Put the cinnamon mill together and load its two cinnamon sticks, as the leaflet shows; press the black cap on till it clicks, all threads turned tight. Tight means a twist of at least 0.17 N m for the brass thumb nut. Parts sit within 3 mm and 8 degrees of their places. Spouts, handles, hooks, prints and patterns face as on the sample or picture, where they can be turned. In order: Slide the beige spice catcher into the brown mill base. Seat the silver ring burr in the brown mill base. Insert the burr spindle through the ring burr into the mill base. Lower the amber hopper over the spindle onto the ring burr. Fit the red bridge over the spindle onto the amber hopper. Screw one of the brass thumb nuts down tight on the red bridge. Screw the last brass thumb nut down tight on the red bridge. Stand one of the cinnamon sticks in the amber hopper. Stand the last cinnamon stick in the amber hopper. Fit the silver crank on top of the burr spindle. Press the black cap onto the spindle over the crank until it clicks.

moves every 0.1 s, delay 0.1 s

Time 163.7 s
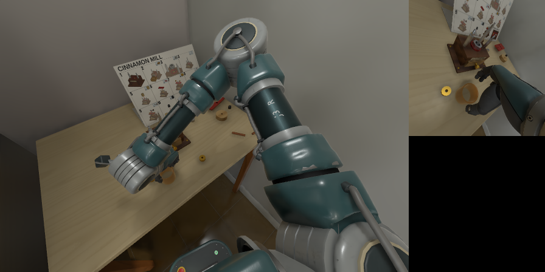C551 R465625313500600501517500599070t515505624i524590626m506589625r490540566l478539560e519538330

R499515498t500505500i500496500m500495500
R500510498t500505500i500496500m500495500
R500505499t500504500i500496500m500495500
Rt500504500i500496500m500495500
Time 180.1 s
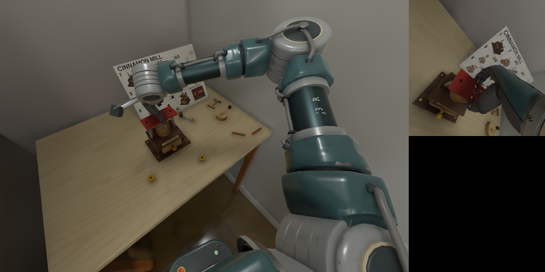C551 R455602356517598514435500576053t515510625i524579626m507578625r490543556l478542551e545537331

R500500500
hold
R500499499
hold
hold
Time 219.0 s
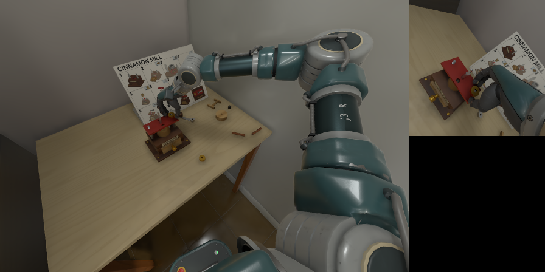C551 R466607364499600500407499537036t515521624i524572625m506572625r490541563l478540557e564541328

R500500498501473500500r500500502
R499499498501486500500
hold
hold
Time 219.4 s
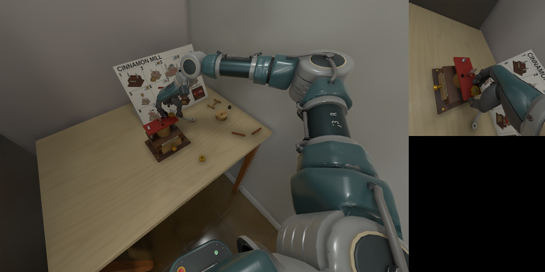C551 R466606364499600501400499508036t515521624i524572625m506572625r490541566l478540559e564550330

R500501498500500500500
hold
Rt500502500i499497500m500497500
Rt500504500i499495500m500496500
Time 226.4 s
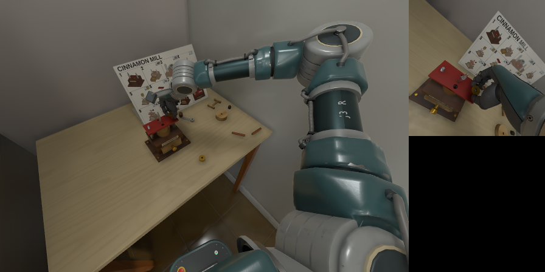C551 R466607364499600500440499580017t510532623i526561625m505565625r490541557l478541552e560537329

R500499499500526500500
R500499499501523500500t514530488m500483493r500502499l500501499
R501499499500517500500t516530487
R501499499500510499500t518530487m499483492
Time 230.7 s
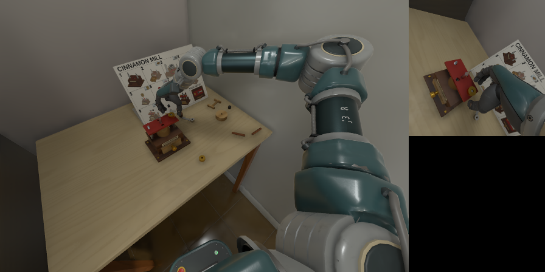C551 R467601364500600500405499531050t514514625i524579625m507579625r490540566l479539560e566543328

R525504474500485500500e527510490
R531517467500481500500e532518488
R535525463500478500500e535521485
R537528461500477500500e534522483
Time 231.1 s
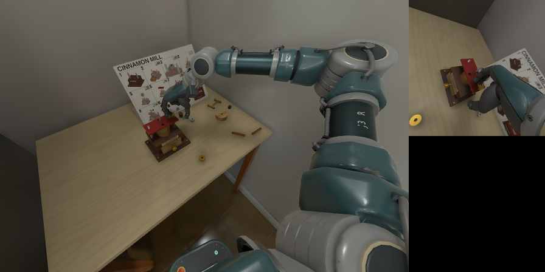C551 R478603353499600501400499508050t514514625i524579625m507579625r490540566l479539560e579547322

R537531461500477500500e531521482
R534532463499478500500
R528534469499481499500
R521536477500485499500
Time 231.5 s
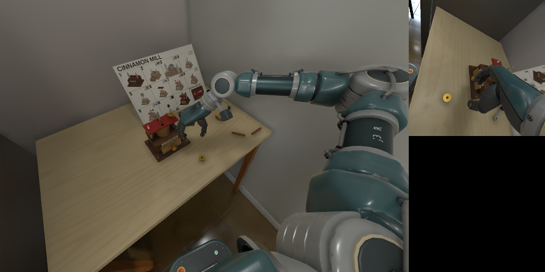C551 R491614340499600501402499481050t514514625i524579625m507579625r490540566l479539560e588553317

R512534486500490500500
R506528492500495500500
R502518497
R500509498
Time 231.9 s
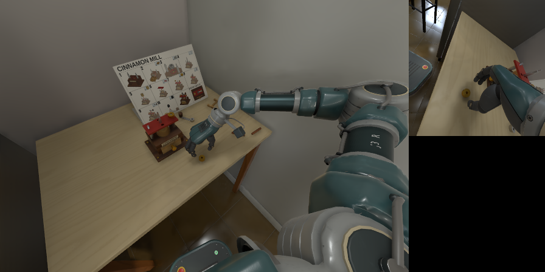C551 R497628334499600501406499466050t514514625i524579625m507579625r490540566l479539560e591559315

R499504499500500500500
hold
R499501499
hold
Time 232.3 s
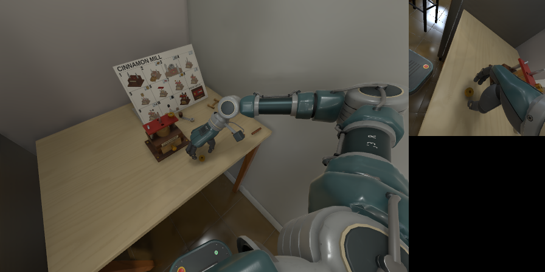C551 R497631334499600501406500465050t514514625i524579625m507579625r490540566l479539560e591560315

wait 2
R500503499t501507500i500495500m500495500
R500507498
R499513498t500507500i500495500m500495500
R499516498t500505500i500495500m500496500e497501503
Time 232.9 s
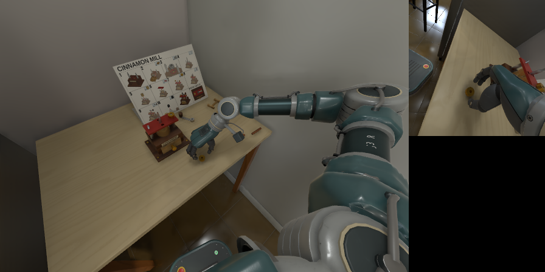C551 R497633334499600501406500465040t515520625i524575625m507575625r490540566l479539560e590561316

R499515499t500505499i500495500m500496500e496502503
R499510499t500505499i500495500m500496500
Rt500504500i500495500m500496500
R500501498i500495500m500496500
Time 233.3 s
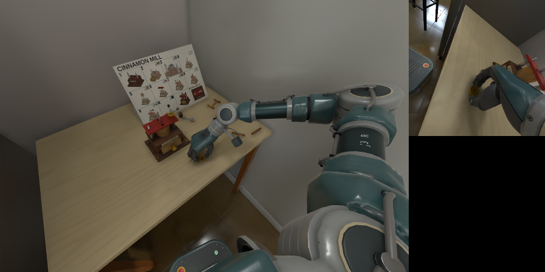C551 R497638334499600501406500465029t515526624i524569625m507570625r490540566l479539560e589561317

Rt500503500i500495500m500496500
Rt500504500i500498500m500496500
Rt500499500i500501500m500496500
Rt500501500i500499500m499500500
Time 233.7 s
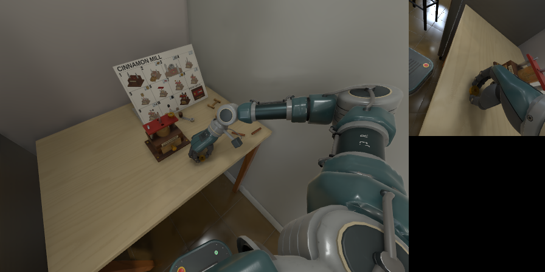C551 R497638334499600501406500465023t515528625i524565626m507565625r490540566l479539560e589561317

Rt500506498i499495499m500499499r500500499l500500499
Rt501512497i499493498m500497498r500500497l500500497
R499499499t501509498i499495499m500497499l501500497
R499495499t501509498m500497499r500500497l501501497
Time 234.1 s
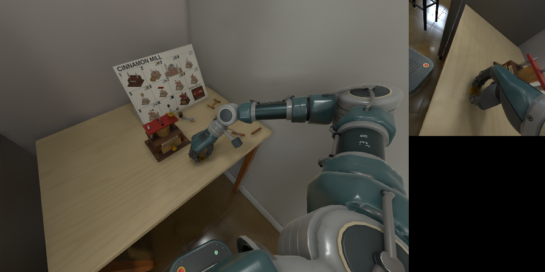C551 R497639334499600501406500465021t515529624i524565626m506565625r490540565l479539558e589562317

R499489499t501510498i499494499m500496499r500500497l501501497
R495479500500499500500r500500497
R489471502r500500497l500500498
R477464506500498500500r500500497l500500498
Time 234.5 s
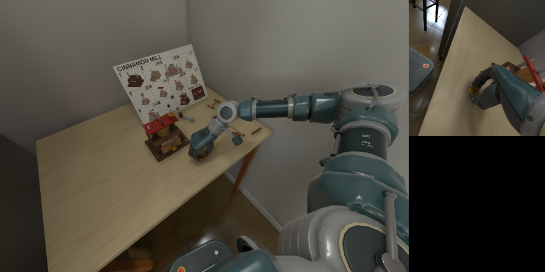C551 R496633334499600501406499465021t515529624i523565626m506564625r490540561l479540554e589560317

R466461509500497499500e475486518
R455460513500496499500r499501498l500501498e462483524
R449461515500496499500e455482525
R447462515500495499500e451485523
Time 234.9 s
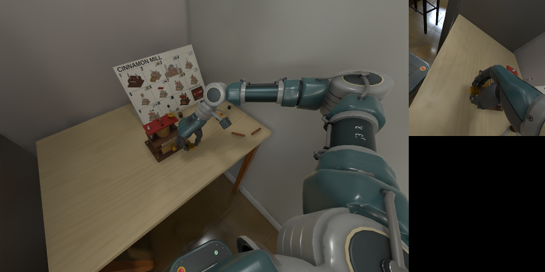C551 R482618338500600500408500461021t515529624i523565626m506564625r490541558l479540552e575553326

R447461515500495500500r500501499l500501499e448485520
R447462514500496500500e447485516
R449464514500496500500t502511497i499493498r500501499e447486512
R455474512500496500500t502513496i499492497m500495498r500501499
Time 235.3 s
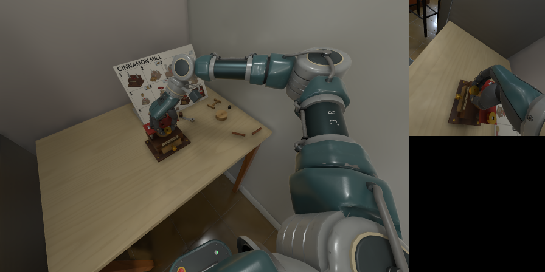C551 R460602344501600500411501455021t515529624i523565626m506564625r490542557l478542551e553547332

R463487510500497500500t502514496
R476502506501498500500r500501499
R487511503
R495512500m499495498
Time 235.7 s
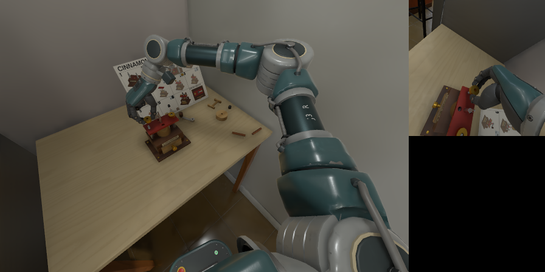C551 R448597348501600499413501451020t515529624i524565625m507564625r490543556l478542551e543547333

R498508500
R499504499
R500503498500500500500
R500501498
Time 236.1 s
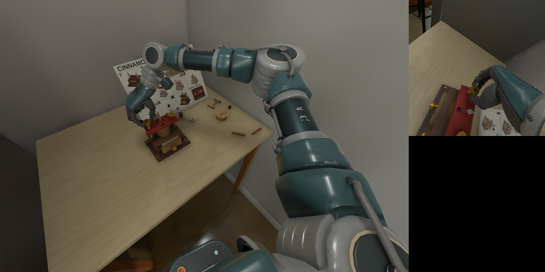C551 R446601349501600500413501451020t515529624i524565625m506564624r490543556l478542551e541549334

hold
hold
R499501499499500500500
R499502499
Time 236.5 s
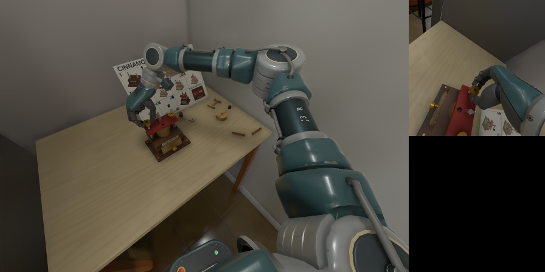C551 R447602349501600500413501451020t515529624i524565625m506563624r490543556l478542551e541549334

R499503499
R500503498
R500504498
R500504498
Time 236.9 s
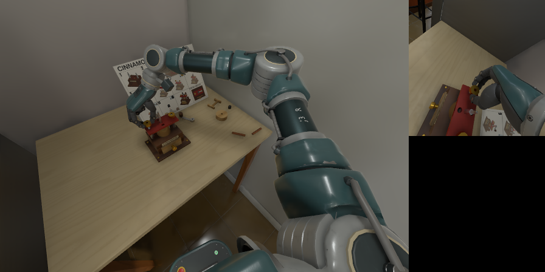C551 R447603349501600499413500451020t515529624i524565625m506563624r490543556l478542551e541550334

hold
hold
hold
R499502499500501500500
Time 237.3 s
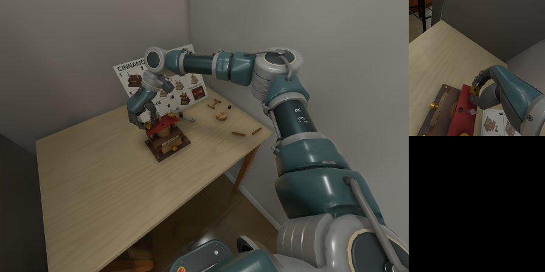C551 R447604349501600499413500451020t515530624i524565625m506563624r490543556l478542551e541551334

R499504499500503500500
R500504499500512500500e508495499
R500502498500523500500e517488497
R501501498500531501500
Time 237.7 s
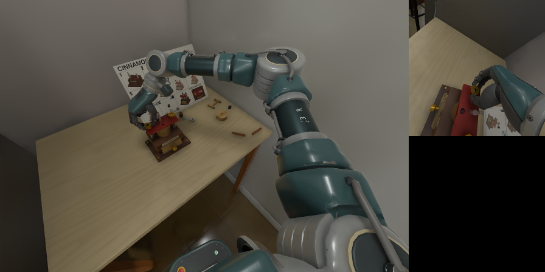C551 R447606349501600498408500461020t515530624i524565625m506563624r490543556l478542551e542550334

R500501498500534500500e515475494
R500501498500535500500
R500501498501534500500
R500501498500527500500
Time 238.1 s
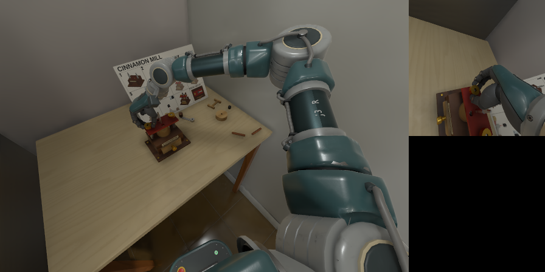C551 R446606349499600498401499513019t515530624i524565625m506563624r490543556l478542551e548536331

R500500498500519500500
R500501498500513500500
R499501498500509500500
hold
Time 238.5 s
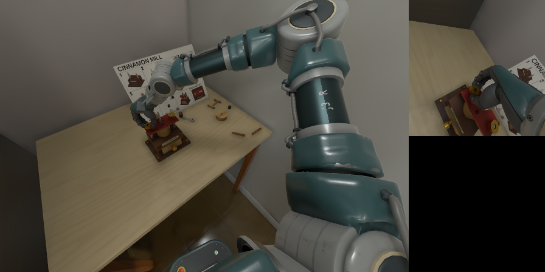C551 R447606349498600498405499532019t514530624i524565625m506563624r490543556l478542551e546530329

R499500499500502499500i499491498m500497500
hold
hold
Rt501510497i499493498
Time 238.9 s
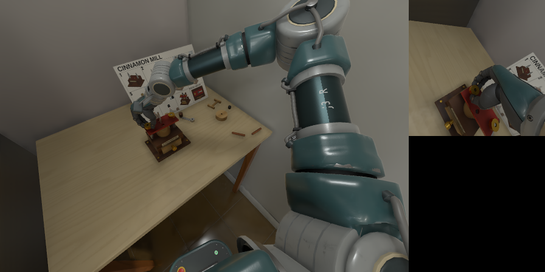C551 R446606349499600498406499535021t514529624i524565625m505563625r490543556l478542551e545528328

R499500498t500503499i499498499m500499499
Rt500499500i500501500m500501500
R498499499t500499500i500502500m500502500
R497499499t500499500i500502500m500502500
R495499499501500500500t500498500i500502500m500503500
R493499499t501496500i500505500m500505500r500499501l500499501
R491500499502499499500t501496500m500505500r500499502
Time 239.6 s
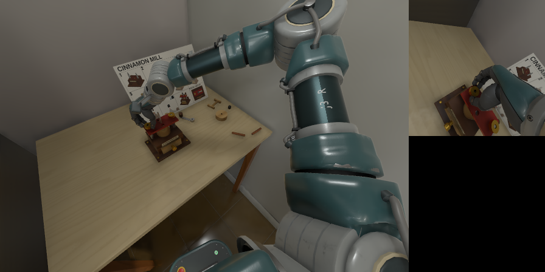C551 R445606349499600499406499535031t514523624i524569625m505568625r490543556l478541551e544528328

R488500495t502498500r500498506l500499504
R485500491m501502501r500499504
R482500494t502505500l501499506
R481500502t501507499i499500500r500500502
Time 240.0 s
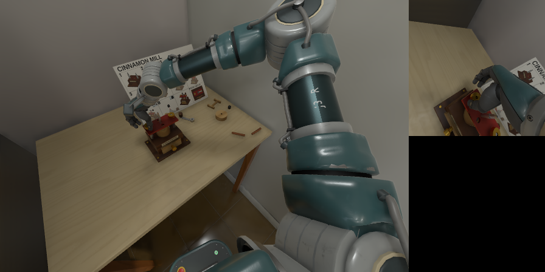C551 R441606347500600500406500534041t516516625i524572625m506571625r490541561l478540555e540528329

R487500512t499509499l501499504
R495500518t497508499r500500502l500500502
R507500518t495505499r500500502l500500501
R515500513t494500500r500500502
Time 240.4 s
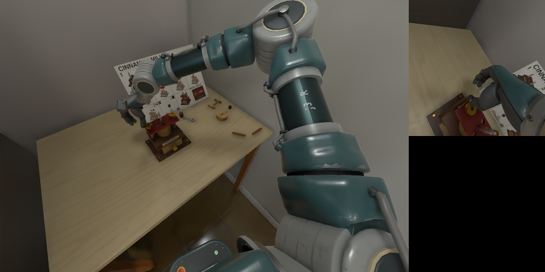C551 R437606352500600500406500535030t519527624i523572625m506572626r490541563l479539559e536530330

R519500502r500500502
R518501492500500500500t497493501
R511501483t500492501r500499501e509493497
R503500479t503491502e501490496
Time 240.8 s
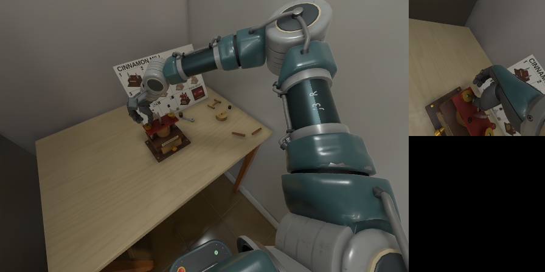C551 R443606352499600500406499535032t509525623i523572625m506572626r490541566l479539559e542530329

R492499480t505494501
R484500486t507499501
R481500497t506504500
R482500507t503507500
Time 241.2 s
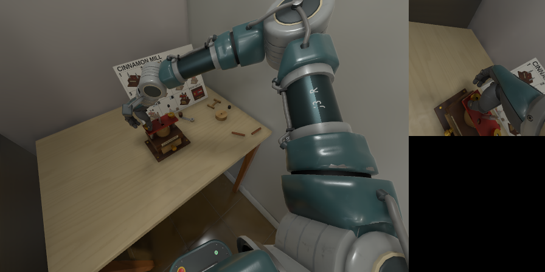C551 R439606347500600500406500535042t517515625i523572625m506572626r490540566l479539559e538528329

R490500514t500508499
R499500518t496508499
R510500516t493506499
R517500510t493501500
